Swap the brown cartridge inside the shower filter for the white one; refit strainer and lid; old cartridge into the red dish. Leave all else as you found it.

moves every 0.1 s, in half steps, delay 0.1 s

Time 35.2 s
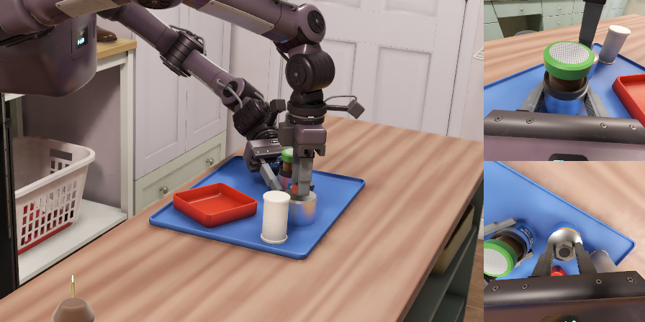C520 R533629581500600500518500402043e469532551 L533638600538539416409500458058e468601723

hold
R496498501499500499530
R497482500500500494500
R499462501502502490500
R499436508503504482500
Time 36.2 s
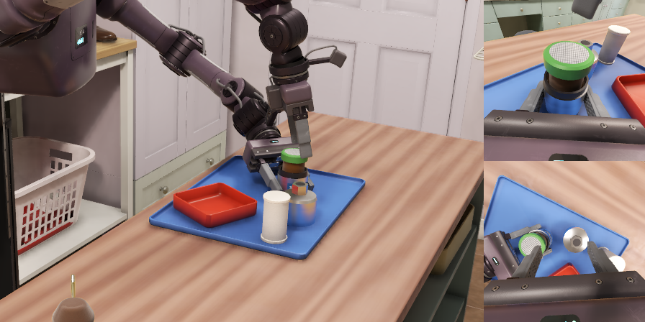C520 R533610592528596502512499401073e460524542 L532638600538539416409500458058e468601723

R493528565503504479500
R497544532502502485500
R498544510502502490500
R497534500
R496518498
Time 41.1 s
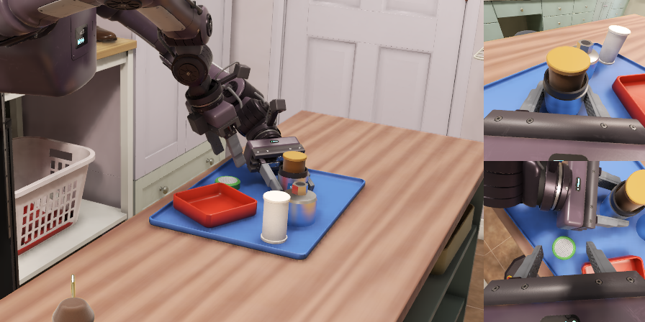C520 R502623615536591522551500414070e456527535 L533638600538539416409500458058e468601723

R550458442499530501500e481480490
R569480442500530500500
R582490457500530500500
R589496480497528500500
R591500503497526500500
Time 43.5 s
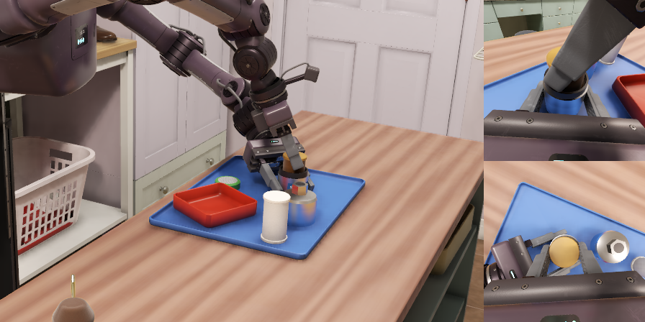C520 R533624603541591503509500400044e465530545 L533638600538539416409500458058e468601723

R499456501
R499438501
R496430501
R490424498
R479428492500502500500
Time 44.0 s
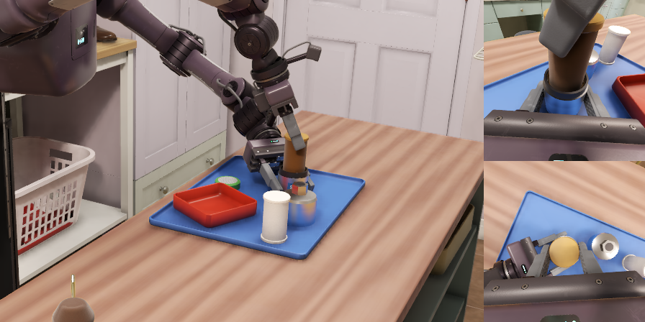C520 R532611603541591503509500400044e461523544 L533638600538539416409500458058e468601723

R453462477e466480471
R426502464500502500500e462496454
R415528458e461512447
R416538460500502500500e464522447
R417544461500502500500e463526450
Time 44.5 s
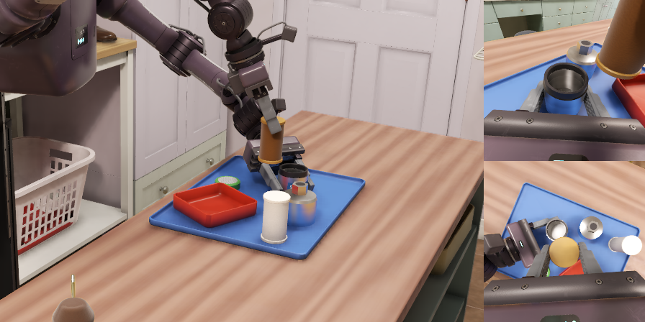C520 R516608595541591503507500400044e450523531 L532638600538539416409500458058e468601723

R419544463500502500500e462526454
R427542469e466526461
R439542474
R461542484
R483536493500502500500
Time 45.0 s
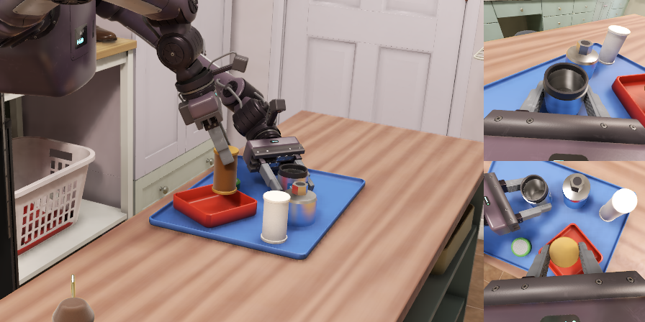C520 R498620586542591503506500400044e442530521 L532638600538539416409500458058e468601723

R494528500
R499522501
hold
hold
R497498503
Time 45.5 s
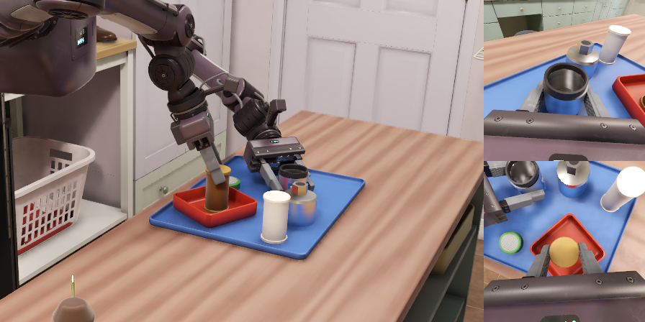C520 R497626586542591502505500400044e443533521 L533638600538539416409500458058e468601723

R497498503
hold
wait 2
R500498503
hold
hold
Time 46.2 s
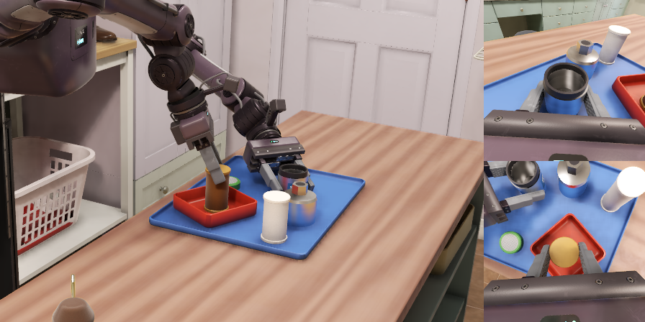C520 R497626586542591502505500400044e444532521 L533638600539539416409500458058e468601723

hold
R497498503500500500520
hold
hold
hold
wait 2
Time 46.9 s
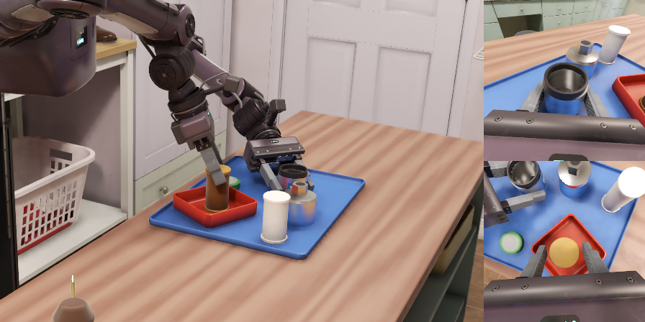C520 R497626586542591502505500400064e444532522 L533638600538539416409500458058e468601723

hold
hold
R497488500500502500504
R497470500500504500500
R508456491499508499500
R523448472499510499500e480480496
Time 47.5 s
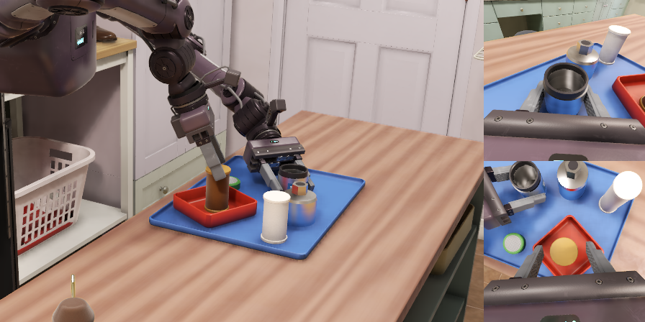C520 R498621585542591501502500400068e442530521 L533638600538539416409500458058e468601723

R541452453500512500500e472484490
R550464439500514500500e475498487
R556474434500514497500e485510489
R558480433500514497500e491506492
R552494438499514499500e500506497
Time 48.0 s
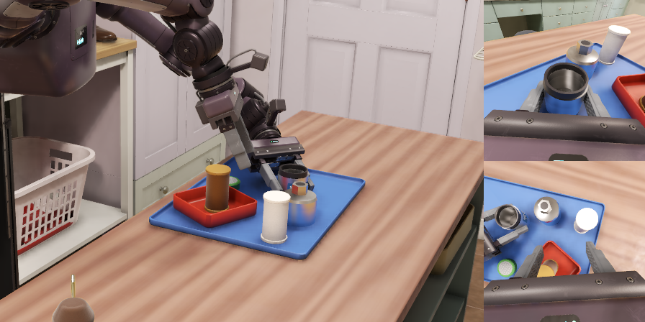C520 R512612569542590496489500401068e436529518 L533638600539539416409500458058e468601723

R541514450499512499500e510522496
R529524466499508499500e512528495
R518524478499506499500e513522499
R509516489e508510501
hold
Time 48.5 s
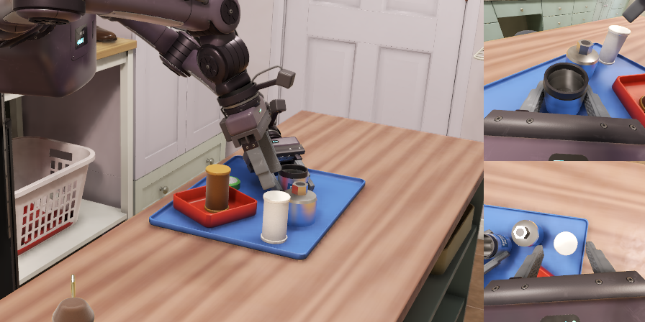C520 R520617560542590492482500402068e437534517 L533638600538539416409500458058e468601723

hold
hold
hold
R506512500
R513526499
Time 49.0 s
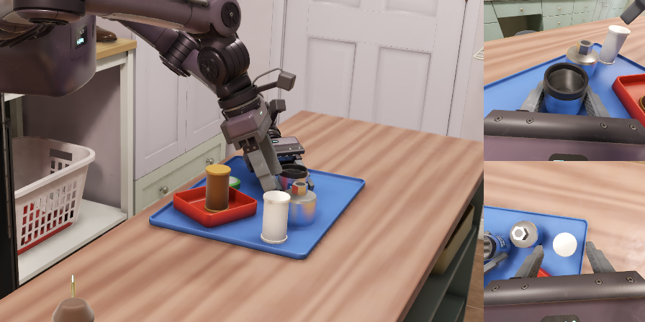C520 R520618559543590492482500402068e438535517 L533638600539539416409500458058e468601723

R511534501
R506534500
R501528501501502499500
R499520501
R497510500
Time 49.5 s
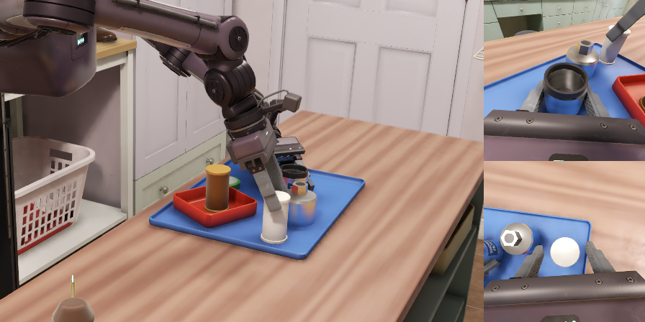C520 R522627559543590492481500402068e441538518 L533638600538539416409500458058e468601723

hold
hold
R497498503499500499471
hold
hold
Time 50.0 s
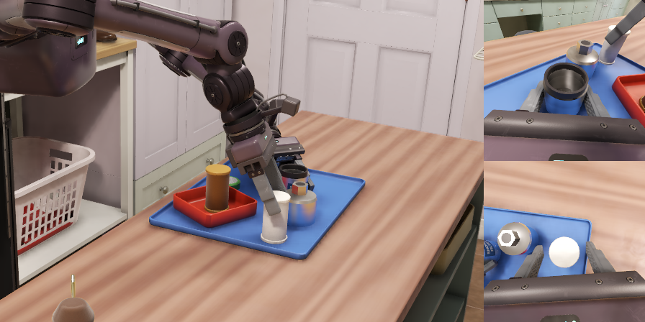C520 R522627559543590492481500402068e441538518 L533638600538539416409500458058e468601723

hold
hold
hold
hold
hold
R499478501500498500495
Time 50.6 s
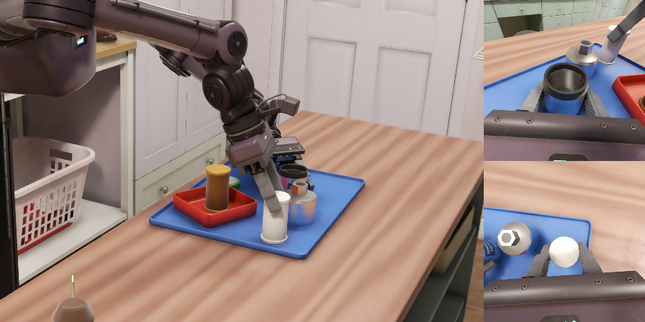C520 R522627559543590492481500402044e441538518 L533638600538539416409500458058e468601723

R500454503500496500500
R500430506500494500500
R499416511500492500500e491468505
R502414530500488500500
R508424551499486501500
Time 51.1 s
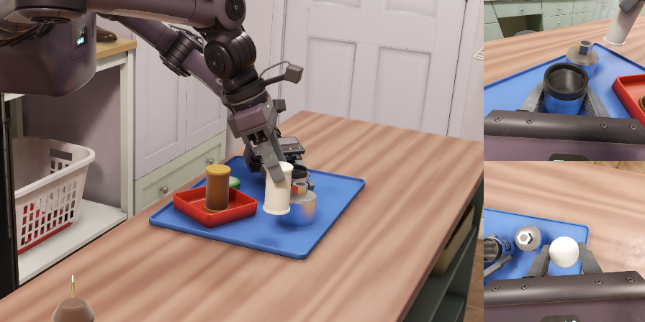C520 R523610562544590495488501401044e438532518 L533638599539539416409500458058e468600723

R516450572499488501500
R520474589500488500500
R521490596500488500500e558478553
R518498596500490500500e557480559
R518500596500490497500e556486560
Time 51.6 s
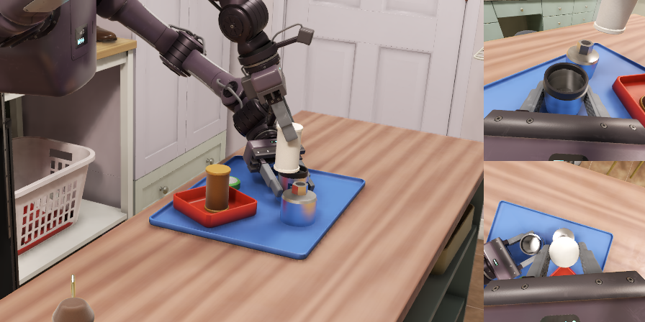C520 R528603585543590499499500400044e451525531 L533638600538539416409500458058e468601723

R517500592500490497500
R515508577500490500500
R511520560500492500500
R506524534501494499500
R501524513501496499500
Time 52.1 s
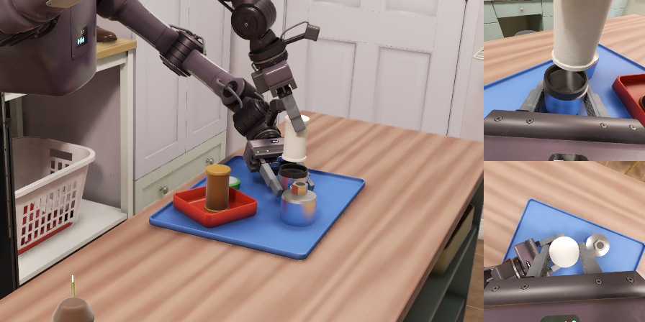C520 R533607603544590503507500400044e461525542 L533638600538539416409500458058e468600723

R496514501
hold
hold
hold
R500506500
R500516500
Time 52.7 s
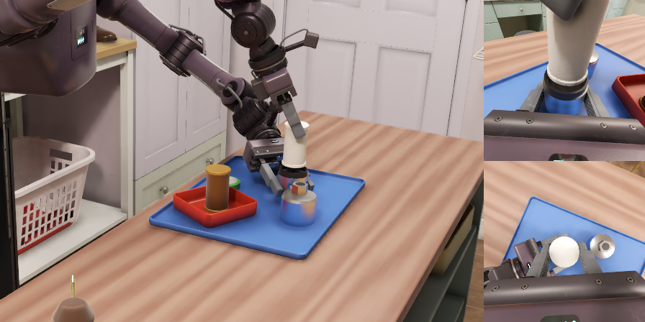C520 R532609603544590504508500400044e462526542 L533638600539539416409500458058e468600723

R497526500
R497532500
R497538500
R497538500
R496534501e509512508
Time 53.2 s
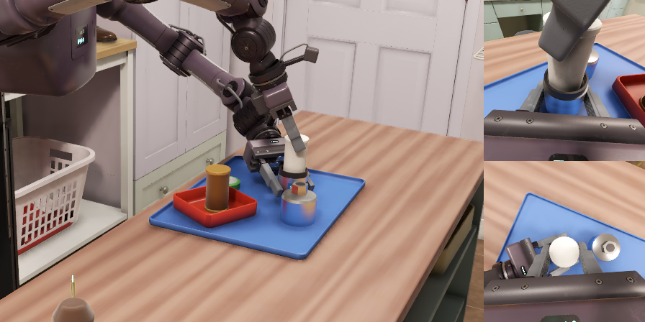C520 R533618603544590504508500400044e464531543 L533638600539539416409500458058e468600723

R496524501
R497518500
R497516500
hold
R497500500
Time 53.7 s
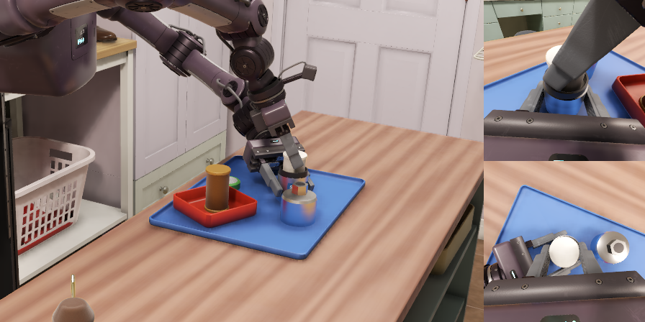C520 R533624603544590504508500400044e465533543 L533638600539539416409500458058e468601723

hold
hold
R497500500500500500520
hold
hold
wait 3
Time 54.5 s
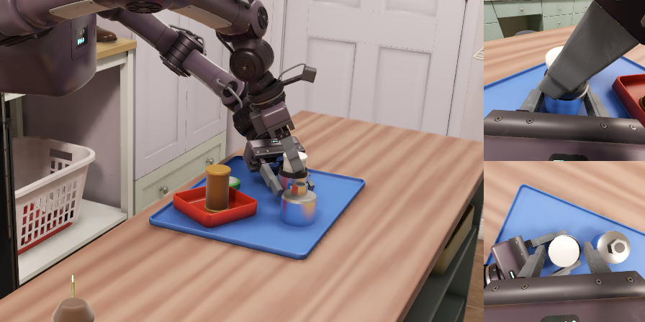C520 R533625603544590504508500400064e465533543 L533638600538539416409500458058e468601723

R499486501500496500509
R497468503500490500500
R482460497500484500500
R457462490500478500500
R436472488500472500500
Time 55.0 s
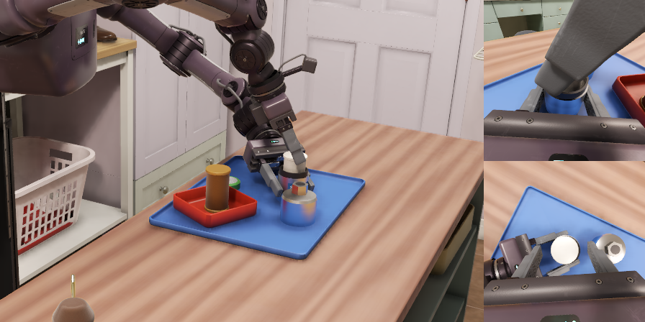C520 R530619603543590507517500401073e460530538 L533638600538539416409500458058e468601723

R418488492499470501500
R414502512499468501500
R423506539499468501500e488498489
R434516556501468501500e504500504
R443536556500468503500
